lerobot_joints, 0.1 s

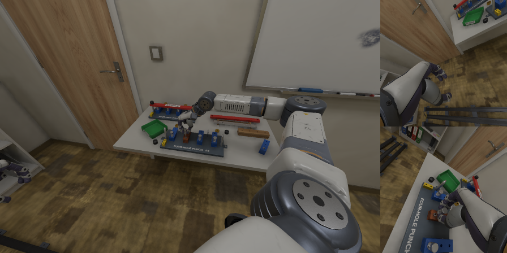R joints 95 79 -101 102 89 -47 1, 544 -397 79, 0 0 -100, 92 38 0, 9, tips 15 34 124, 23 59 125, 6 57 126, -10 43 55, -22 42 50. L joints 72 51 -58 102 74 -74 14, 591 202 156, 0 0 -100, -84 54 0, 41, tips 15 -19 124, 24 -75 125, 7 -75 126, -10 -40 66, -21 -39 60. Torso joints 559. Base. Head -41 37. Camera 115 -57 529, 60 -52 -61, -66 -75 0
{"right_j1.pos": 95.4, "right_j2.pos": 79.4, "right_j3.pos": -101.3, "right_j4.pos": 102.5, "right_j5.pos": 88.9, "right_j6.pos": -46.9, "right_j7.pos": 0.9, "right_grip.pos": 9, "right_thumb_x.pos": 15.3, "right_thumb_y.pos": 34.0, "right_thumb_z.pos": 123.9, "right_index_x.pos": 23.3, "right_index_y.pos": 58.6, "right_index_z.pos": 125.4, "right_middle_x.pos": 6.0, "right_middle_y.pos": 56.7, "right_middle_z.pos": 125.5, "right_ring_x.pos": -10.0, "right_ring_y.pos": 43.4, "right_ring_z.pos": 55.5, "right_little_x.pos": -22.0, "right_little_y.pos": 41.7, "right_little_z.pos": 50.5, "left_j1.pos": 72.4, "left_j2.pos": 51.0, "left_j3.pos": -58.0, "left_j4.pos": 102.3, "left_j5.pos": 73.6, "left_j6.pos": -73.7, "left_j7.pos": 13.9, "left_grip.pos": 43, "left_thumb_x.pos": 14.6, "left_thumb_y.pos": -19.1, "left_thumb_z.pos": 124.3, "left_index_x.pos": 23.9, "left_index_y.pos": -74.8, "left_index_z.pos": 125.3, "left_middle_x.pos": 6.5, "left_middle_y.pos": -75.4, "left_middle_z.pos": 125.5, "left_ring_x.pos": -10.0, "left_ring_y.pos": -40.0, "left_ring_z.pos": 66.0, "left_little_x.pos": -20.9, "left_little_y.pos": -38.8, "left_little_z.pos": 59.8, "t1.pos": 559.5, "forward.pos": 0.0, "left.pos": 0.0, "turn_left.pos": 0.0, "pan.pos": -41.0, "tilt.pos": 37.5}

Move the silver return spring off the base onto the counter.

{"right_j1.pos": 95.4, "right_j2.pos": 79.4, "right_j3.pos": -101.3, "right_j4.pos": 102.5, "right_j5.pos": 88.9, "right_j6.pos": -46.9, "right_j7.pos": 0.8, "right_grip.pos": 0, "right_thumb_x.pos": 15.4, "right_thumb_y.pos": 40.0, "right_thumb_z.pos": 121.9, "right_index_x.pos": 22.6, "right_index_y.pos": 54.6, "right_index_z.pos": 124.0, "right_middle_x.pos": 6.0, "right_middle_y.pos": 53.7, "right_middle_z.pos": 123.5, "right_ring_x.pos": -10.2, "right_ring_y.pos": 43.7, "right_ring_z.pos": 55.3, "right_little_x.pos": -21.6, "right_little_y.pos": 41.7, "right_little_z.pos": 50.4, "left_j1.pos": 72.4, "left_j2.pos": 51.0, "left_j3.pos": -58.0, "left_j4.pos": 102.3, "left_j5.pos": 73.6, "left_j6.pos": -73.7, "left_j7.pos": 13.9, "left_grip.pos": 43, "left_thumb_x.pos": 14.7, "left_thumb_y.pos": -18.9, "left_thumb_z.pos": 124.3, "left_index_x.pos": 23.9, "left_index_y.pos": -74.2, "left_index_z.pos": 125.3, "left_middle_x.pos": 6.5, "left_middle_y.pos": -75.5, "left_middle_z.pos": 125.5, "left_ring_x.pos": -10.0, "left_ring_y.pos": -40.0, "left_ring_z.pos": 66.2, "left_little_x.pos": -20.6, "left_little_y.pos": -38.8, "left_little_z.pos": 59.8, "t1.pos": 559.5, "forward.pos": 0.0, "left.pos": 0.0, "turn_left.pos": 0.0, "pan.pos": -40.8, "tilt.pos": 37.5}
